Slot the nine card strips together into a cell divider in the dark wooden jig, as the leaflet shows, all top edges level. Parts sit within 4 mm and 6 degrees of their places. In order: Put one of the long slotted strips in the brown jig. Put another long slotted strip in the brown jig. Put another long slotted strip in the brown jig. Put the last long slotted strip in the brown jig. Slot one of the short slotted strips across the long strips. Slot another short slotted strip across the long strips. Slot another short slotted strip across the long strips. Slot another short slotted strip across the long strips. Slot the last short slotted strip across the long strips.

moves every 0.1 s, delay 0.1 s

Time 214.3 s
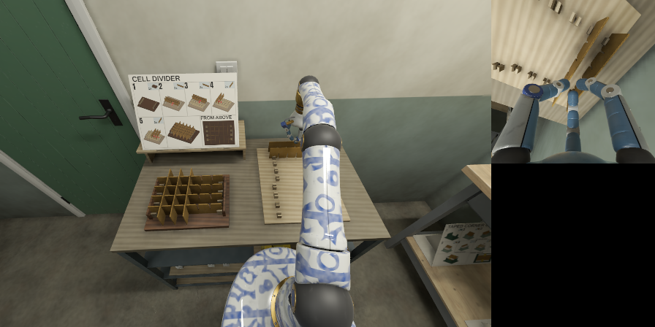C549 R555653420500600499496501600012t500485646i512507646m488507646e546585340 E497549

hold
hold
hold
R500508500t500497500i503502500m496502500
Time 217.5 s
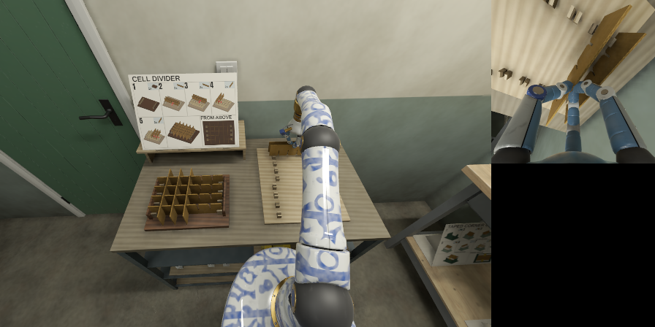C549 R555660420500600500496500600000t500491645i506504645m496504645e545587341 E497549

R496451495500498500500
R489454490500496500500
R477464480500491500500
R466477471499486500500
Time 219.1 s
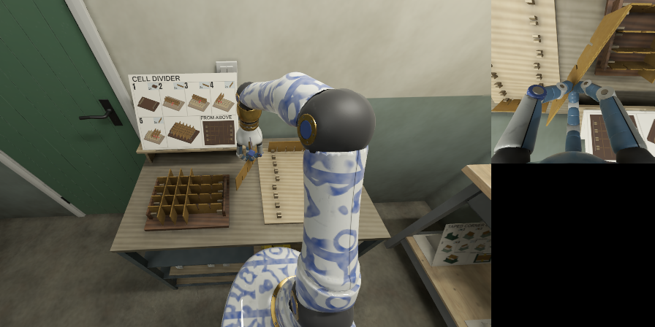C549 R499636373500600501408500540000t500491645i506504645m496504645e529543304 E497549

R452500473499477501500
R451500476499479501500
R449500481500482500500
R447500485500485500500
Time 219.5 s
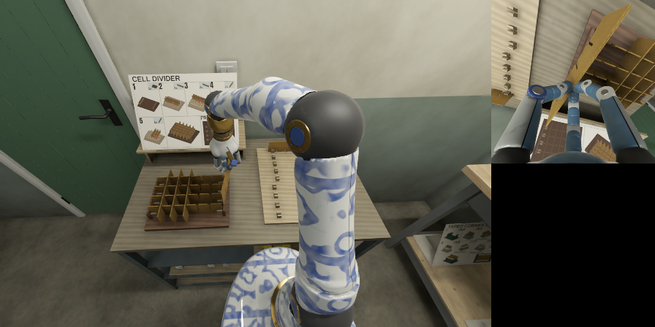C549 R478636362500600500400500508000t500491645i506504645m496504645e524542301 E497549

R446501490500490501500
R449503493500495501500
R460507495e482514514
R474510497
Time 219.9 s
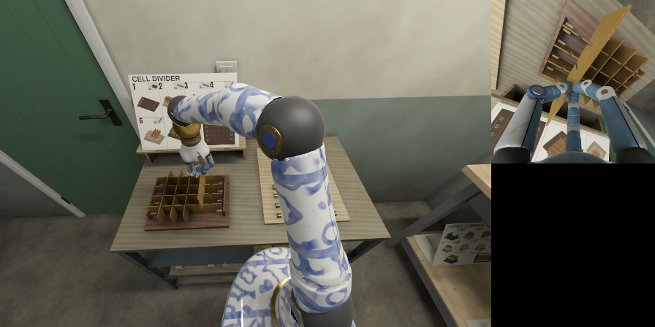C549 R456637357500600500400500495000t500491645i506504645m496504645e515546305 E497549

R488508499
R496504500
R500501500
hold
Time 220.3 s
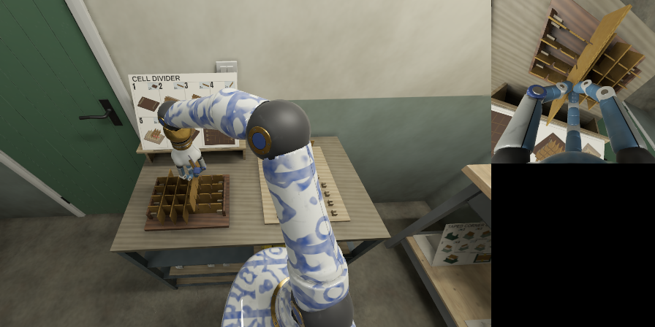C549 R451639357500600500400500495000t500491645i506504645m496504645e511550308 E497549

hold
hold
R501508500500500501500
R502517500501500502500
R502519501
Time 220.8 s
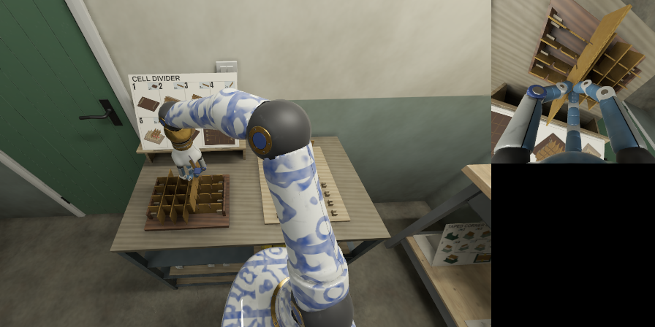C549 R452641357499600500400499495000t500491645i506504645m496504645e512550309 E497549

R501517500
R500515500
R500515500
R500517500
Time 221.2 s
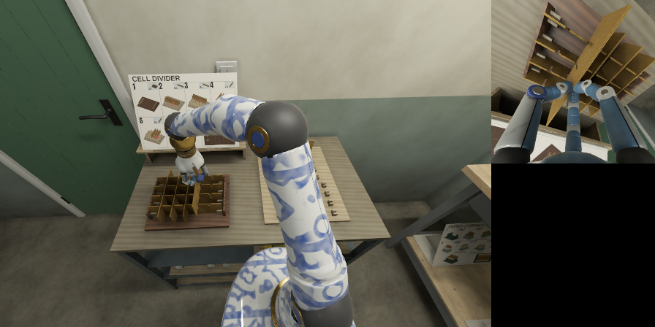C549 R452648357498600501400498495000t500491645i506504645m496504645e511551310 E497549

R500519500
R500520500
R500521500
R501520500
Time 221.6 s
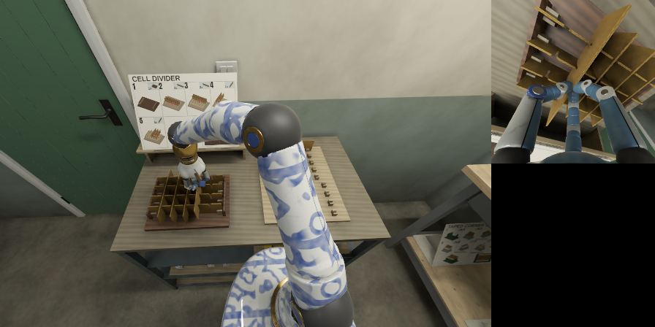C549 R452656357498600501400498495000t500491645i506504645m496504645e510554313 E497549

R501517500
R500510500
hold
hold
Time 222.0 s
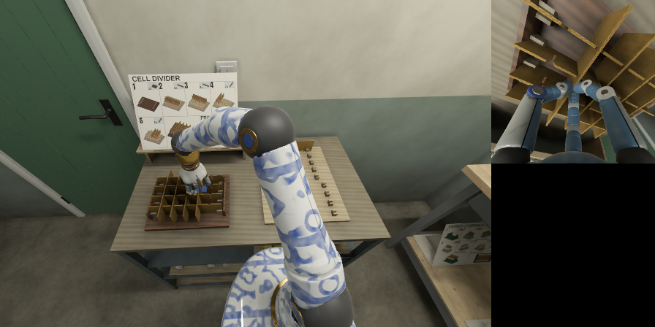C549 R452663357498600501400498495000t500491645i505504645m496504645e508556315 E497549

hold
R501499500t500515491i481489486m519489485
R501498500t500499500i499500500m501500500
Ri501500500m499500500
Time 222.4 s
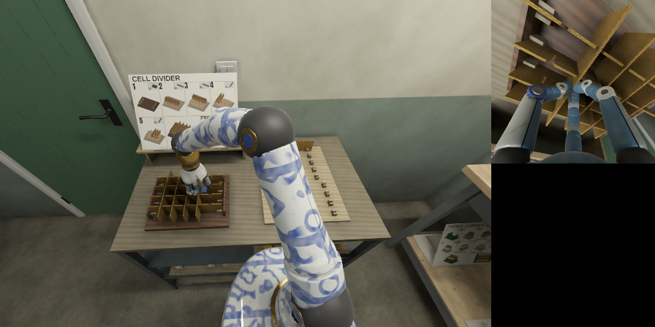C549 R452663357498600501400498495000t500491645i506504645m496504645e508556315 E497549

R500498500t500499500i501500500m499500500
R500498500t500499499i501500499m499500499
R500497500t500499499i501500499m499500499
R501496500t500499499
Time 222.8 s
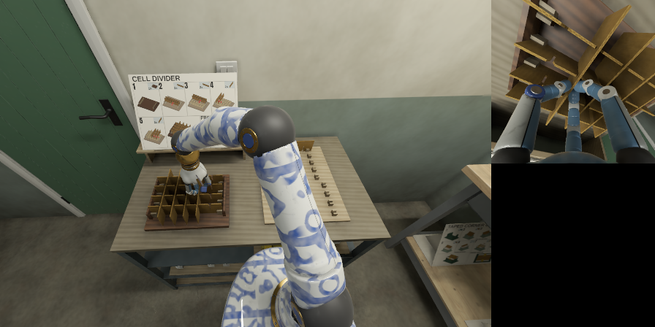C549 R452663357498600501400498495004t500488646i508505646m494505646e508556315 E497549

R501494500
R500487499
R502479500500501500500t500502500
R513471502500503500500i501500500m499500500
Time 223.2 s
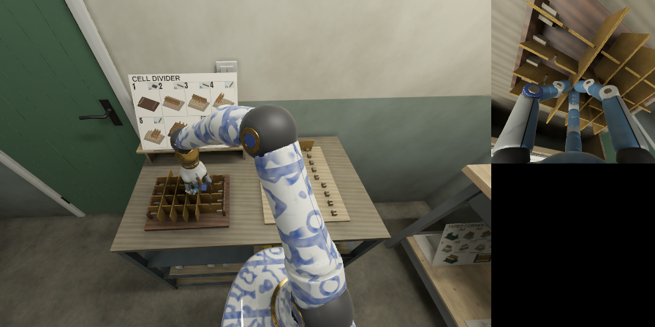C549 R452660357498600501400498495005t500487645i508506645m493506645e509555314 E497549

R526468504500507500500t500500501i503501501m496502501
R540475505500511500500t500498501
R548486506501515500500t500497501i503501501m496501501
R553495508501518500500t500498501i502501501
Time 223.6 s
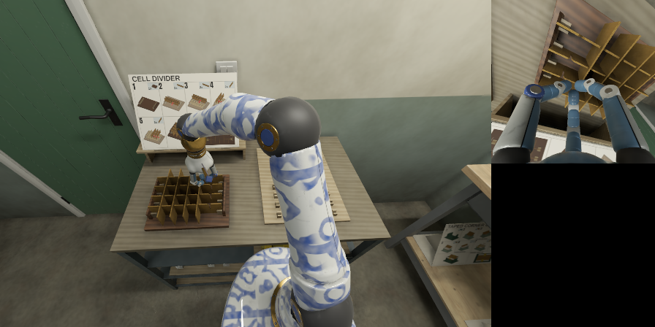C549 R462648359498600502400498505008t500488645i510506645m490507646e516548308 E497549

R554499508501521500500
R554500511501523500500
R552500515501524501500
R550500521501526501500
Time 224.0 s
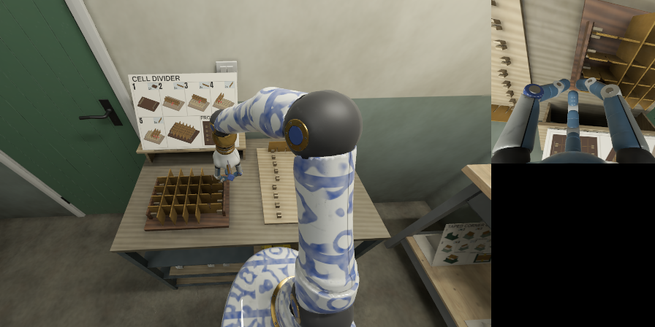C549 R485647363498600505406496534011t500486646i512507646m488507647e525542302 E497549

R548501526502527501500
R545501531502528501500
R542501534502528501500
R539500538502527502500
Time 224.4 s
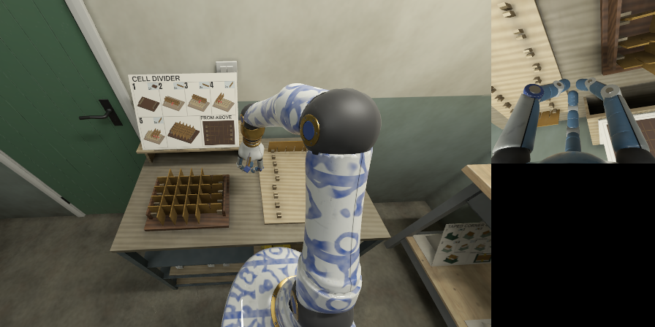C549 R505647373498600508427493567012t500486646i512507646m488507647e530542303 E497549

R535500540503526502500
R532500543503525502500
R531501545503524502500
R529501546503522502500
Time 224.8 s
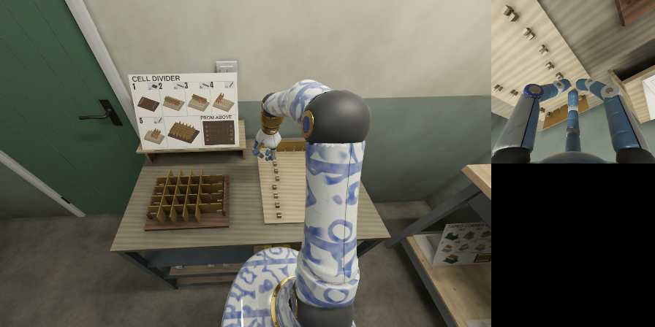C549 R520647391498599511458490590012t500486646i512507646m488507647e533548312 E497549

R527500547502520502500
R527500547502517502500
R527502547502514501500
R526504547502509501500
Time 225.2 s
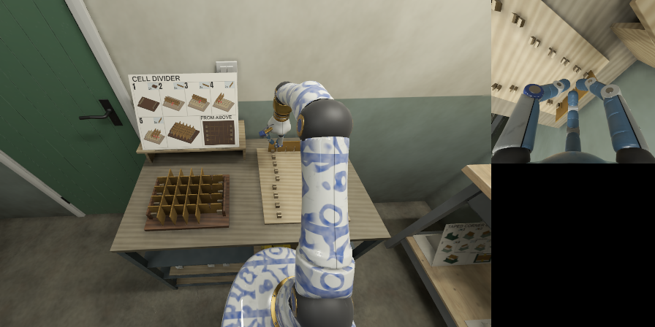C549 R532647411499599513487487598012t500486646i512507646m488507647e536560325 E497549

R524506545502505500500
R519510533
R512513521
R505509511
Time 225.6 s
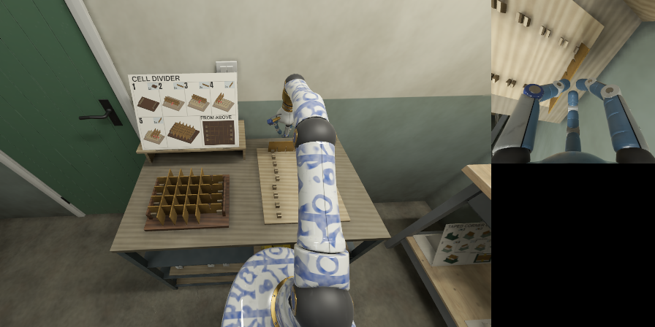C549 R542650428499599514497486599012t500486646i512507646m488507647e539580338 E497549

R502505504
hold
hold
hold
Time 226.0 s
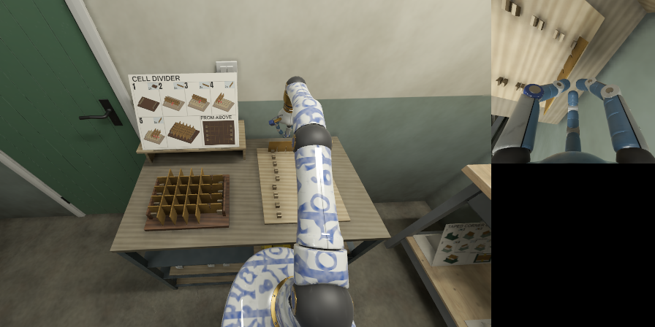C549 R544653431500599515496485599012t500486646i512507646m488507647e540585341 E497549

hold
R499509500t500496500i504502500m496502500
R499518500
R500522500i503502500m497502500
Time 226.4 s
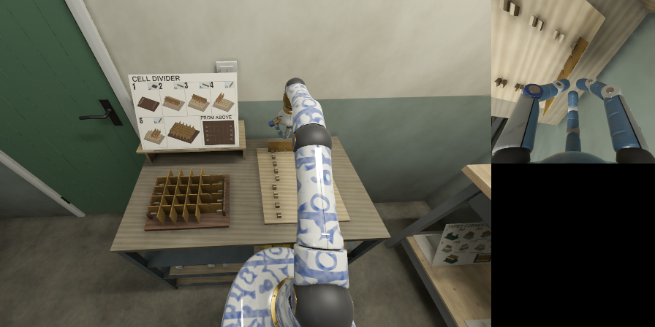C549 R544655431500599515496485599015t500484646i513508646m487507646e540585341 E497549

R501521500
R500519499
R500516500
R500509500
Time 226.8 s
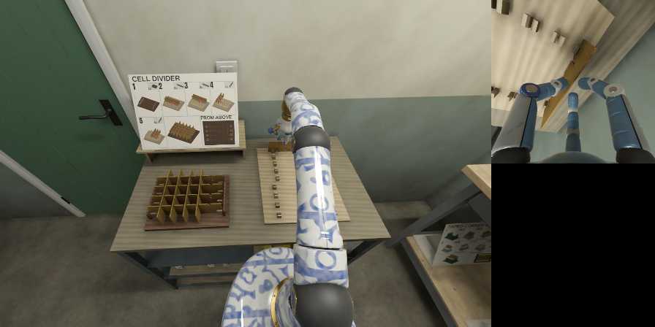C549 R544664431500599515496485599019t500482646i515509646m485509647e540587341 E497549

R500503500
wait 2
Rt500502500i498499500m502499500
Rt500504500i496498500m504498500
Rt500504500
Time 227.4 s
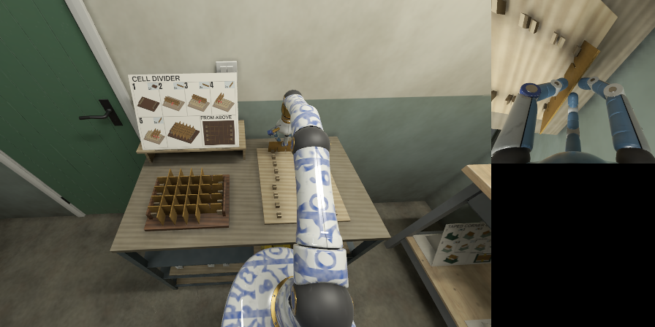C549 R544666431500599515496485599018t500483646i515509646m485509647e540588342 E497549

Rt500504500i496498500m504497500
Rt500504500i496497500m504497500
Rt500504500i496497500m504497500
Rt500504500i496497500m505497500
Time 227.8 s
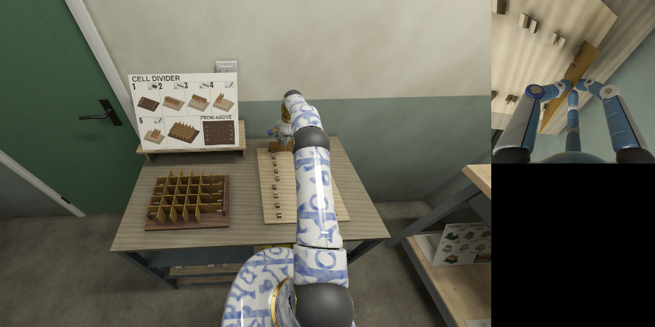C549 R544666431500599515496485599008t500488646i510506647m490506647e540588342 E497549

Rt500499500i495497500m505497500
Ri495497500m506497500
Rt500502499i498499499m503498498
Rt500515493i485491489m516490488
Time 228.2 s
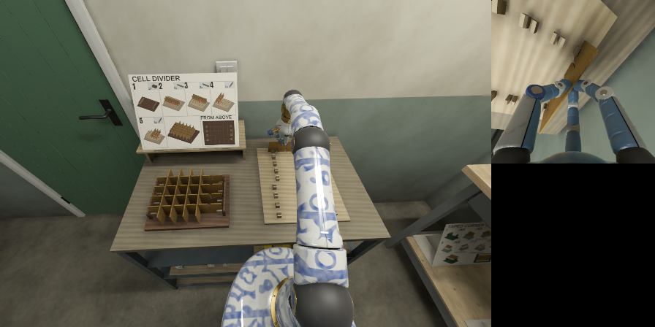C549 R544666431500599515496485599003t500487647i507504648m493504648e540588342 E497549

Rt500526484i472484474m529483473
R500498500t500532477i465480463m535479462
R500489500i466480465m534480464
R500478500t500530479
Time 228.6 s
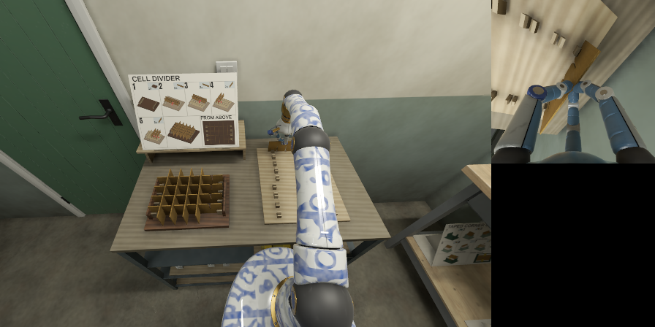C549 R544665431500599515496485599000t500491645i505504645m495503646e540588342 E497549

R500464500t500529479
R500454499
R498449495
R495449489
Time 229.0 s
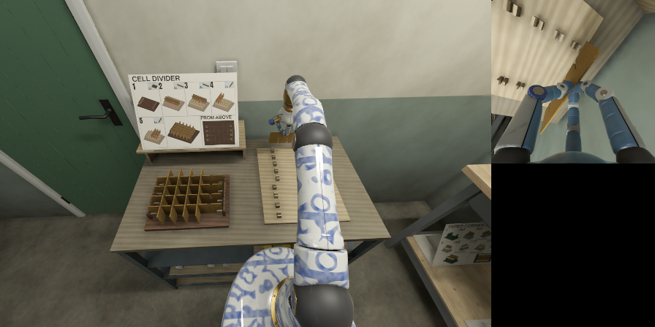C549 R544649431500599515496485599000t500491645i505504645m495504646e540584340 E497549

R487457476499500500500
R480470463498500500500
R475482455497500500500
R473491451497501501500
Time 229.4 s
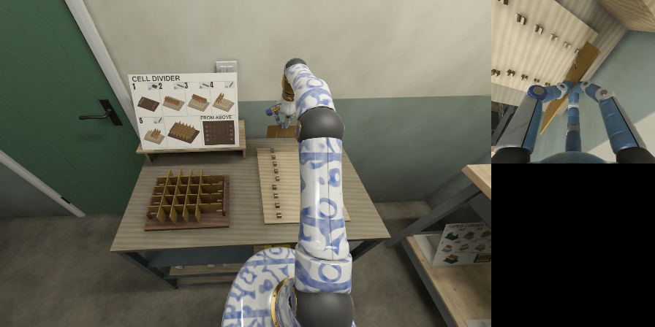C549 R537633419500599514496486599000t500491645i505504645m495504646e538567331 E497549

R472497450496504501500
R471499450496509501500
R469500452496518502500
R468500453496526503500
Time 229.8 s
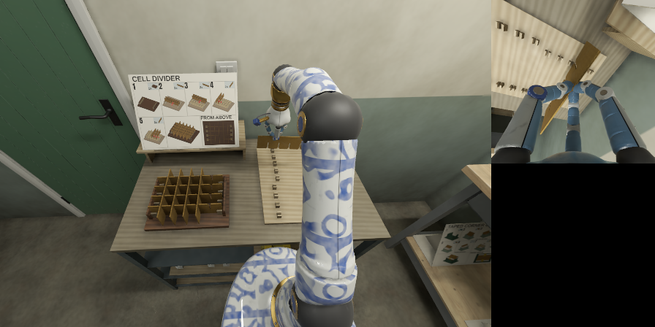C549 R526632398500599510506490599000t500491645i505504645m495504646e533550315 E497549

R465500455496533503500
R461500459496537503500
R459500465496539503500
R457500471496539502500
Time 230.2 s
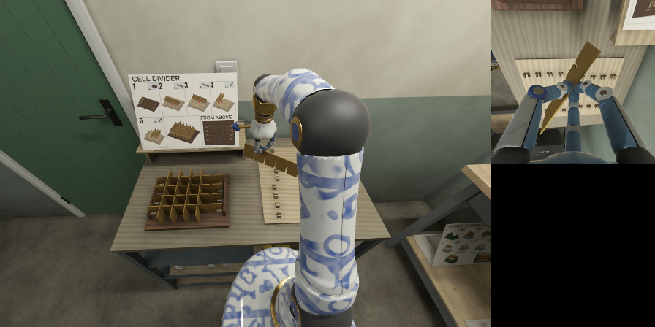C549 R510632380500600506552495585000t500491645i505504645m495504646e526542302 E497549

R453500477497540502500
R449501483497540502500
R446501490498537501500
R444501496498534501500
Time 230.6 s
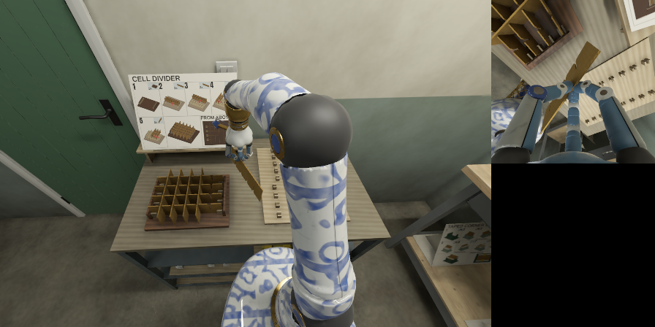C549 R490632370500600502590499543000t500491645i505504645m495504646e519541297 E497549

R444505498499529501500
R448510498499522501500
R463516499500512501500
R478518500
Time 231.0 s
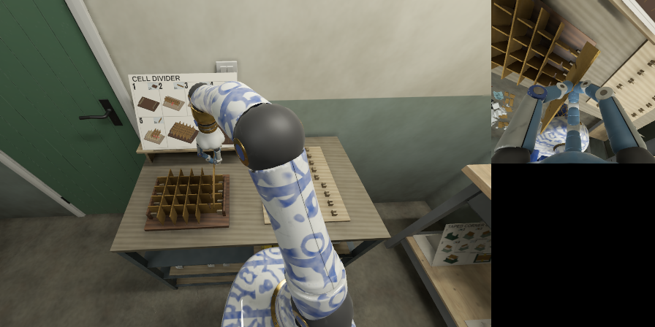C549 R468635369500600500600500506000t500491645i505504645m495504646e507547301 E497549

R491513500
R498506500
hold
hold
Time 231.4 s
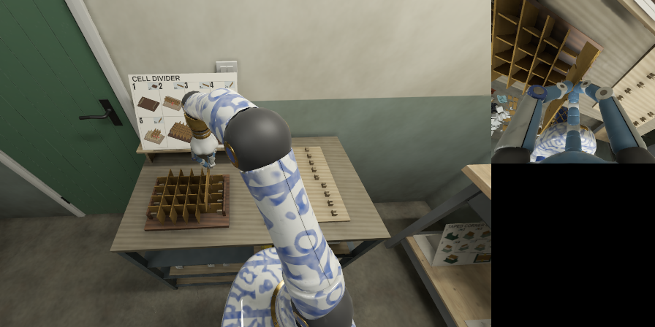C549 R464639369500600500600500505000t500491645i505504645m495504646e503549303 E497549

hold
R499508501499500496500
R498516502498501492500
R498519502
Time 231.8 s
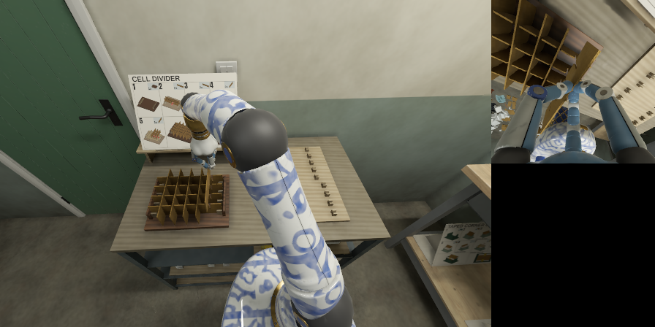C549 R464642369503600499600497505000t500491645i505504645m495504646e502550304 E497549

R499517500
R501515499
R500515500
R500517500
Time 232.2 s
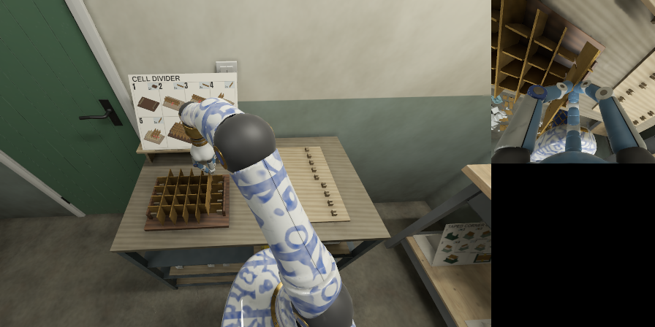C549 R464649369507600498600493504000t500491645i505504645m495504646e499554306 E497549

R501519500
R500520500
R500521500
R500520500
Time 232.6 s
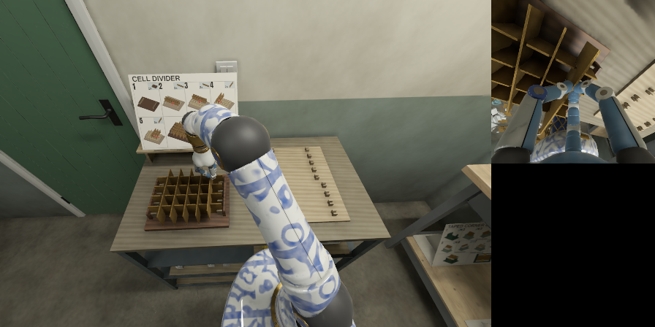C549 R464657369507600498600493504000t500491645i505504645m495504646e497557308 E497549

R500517500
R500510500
hold
hold
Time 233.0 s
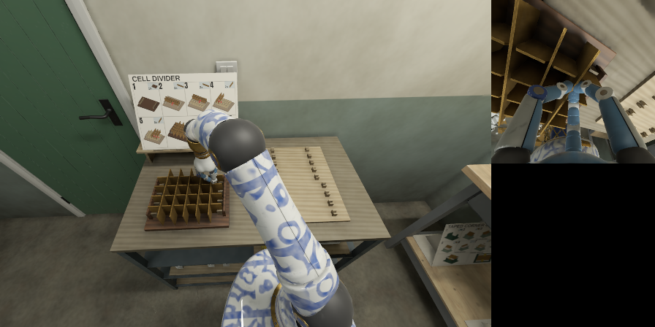C549 R464663369507600498600493504000t500491645i505504645m495504646e496559310 E497549

hold
R500499500t500526482i469481470m531481469
R500498500t500513493i484491489m516490489
Rt500499500i499500500m501500500
R500498500i501500500m499500500
R500498500t500499499i501500499m499501499
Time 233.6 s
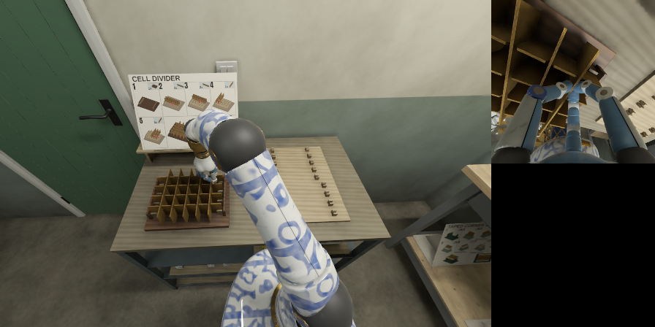C549 R464663369507600498600493504000t500490646i506504646m495504646e496559310 E497549

R500497500t500499499i501501499m499501499
R500496500t500498499i502501499m498501499
R500494500
R501490500
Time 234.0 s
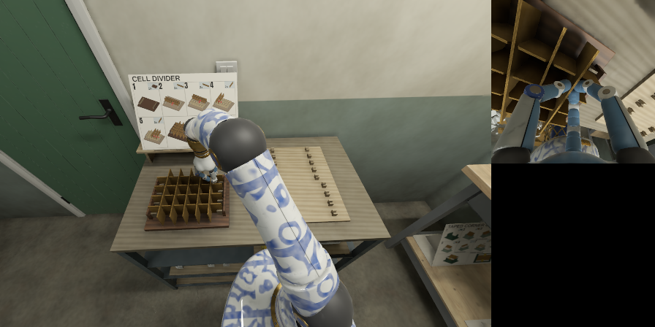C549 R464662369507600499600493504005t500487645i508506646m493506646e496558310 E497549

R501486500i503501500m497501500
R500482500t500500501i503501501m496501501
R500482500i503501501
R500488499
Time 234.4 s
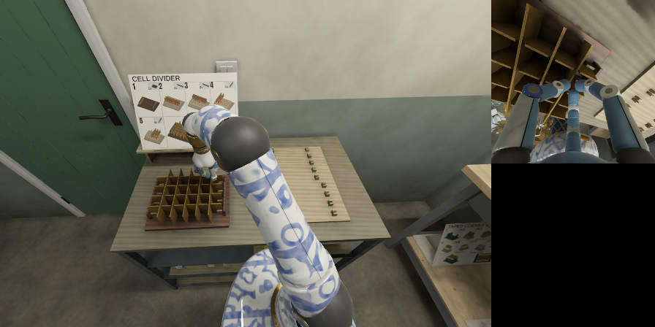C549 R464656370506600499600494504009t500486645i510506645m490507646e497556308 E497549

R500495500t500499501
hold
hold
R500490500t500497500i503502500m497502500
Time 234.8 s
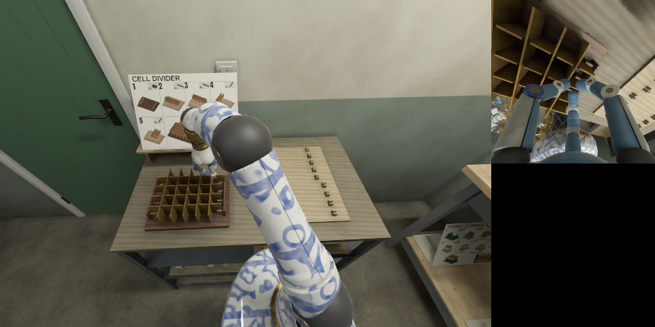C549 R464653370507600499600493504012t500486647i512507646m488507646e498555307 E497549

R500479500t500492500i508504501m492504500
R501467499t500487500i512507501m488507500
R502461498500500501500t500484500i515508500m485508500
R502456497500500503500i511506500
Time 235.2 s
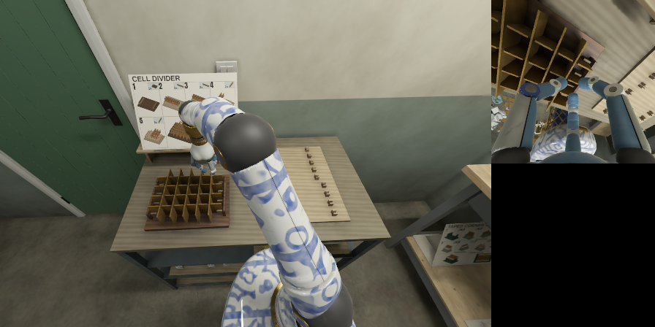C549 R464645369506600499600494504025t500478647i518510647m482510646e499553305 E497549

R504457495500500504500
R507461490500500503500
R510466484500500502500m499501500
R513480481500500501500
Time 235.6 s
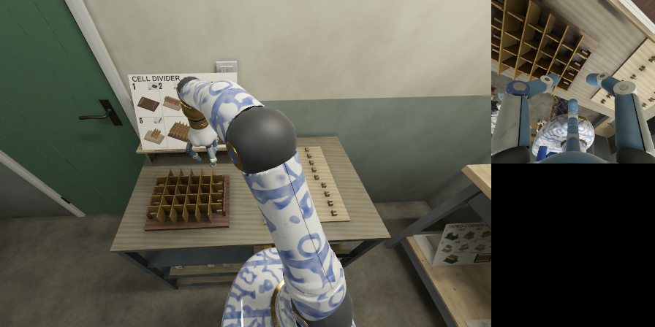C549 R465627367502600499600498504049t500467647i528516647m471516646e505546299 E497549

R513495482
R507501489500500500500
R502501496
hold
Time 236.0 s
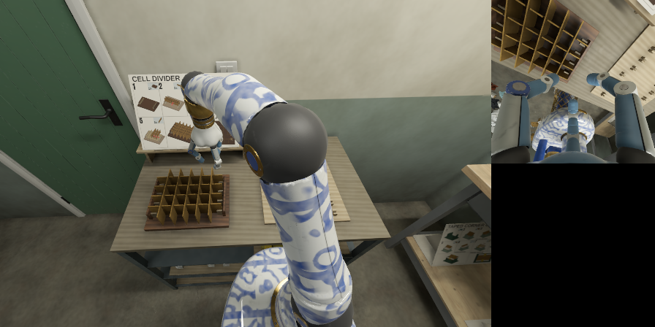C549 R470623360500600500600500504050t500467647i528516647m471517646e511541292 E497549

hold
hold
hold
hold
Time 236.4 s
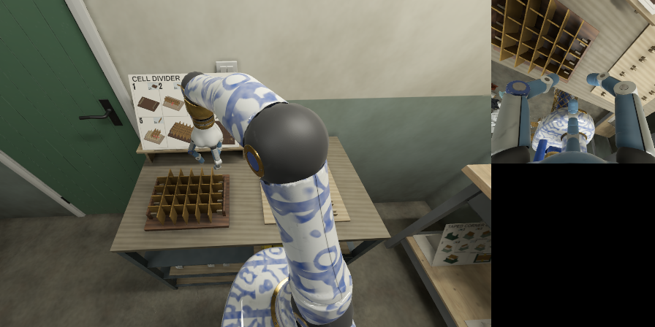C549 R470623360500600500600500504050t500467647i528516647m471517646e511541292 E497549

hold
hold
hold
hold
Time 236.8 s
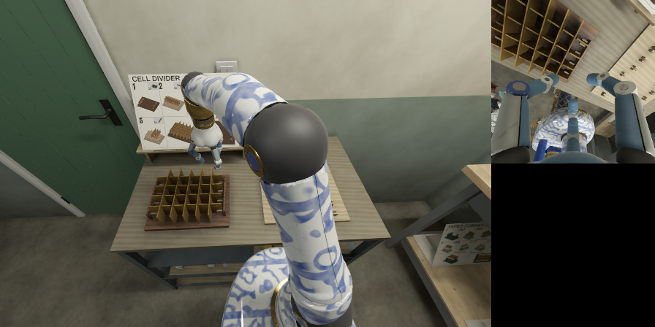C549 R470623360500600500600500504050t500467647i528516647m471517646e511541292 E497549

hold
hold
hold
hold
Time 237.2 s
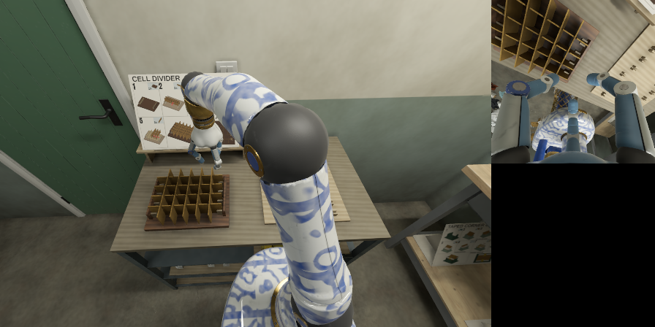C549 R470623360500600500600500504050t500467647i528516647m471517646e511541292 E497549

done
